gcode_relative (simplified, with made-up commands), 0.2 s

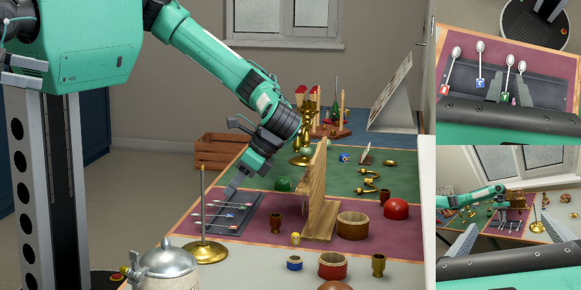R 369 -326 364, 62 76 -23, 75 -65 -12, 110. L 540 55 60, -50 -26 -83, -46 89 0, 21. Camera 1446 -1033 566, -63 73 -27, 76 65 -1

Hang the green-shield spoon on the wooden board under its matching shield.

T2 G91 G1 X-3.0 Y-0.4 Z-15.9 A0.0 B0.1 C0.2 S16.8
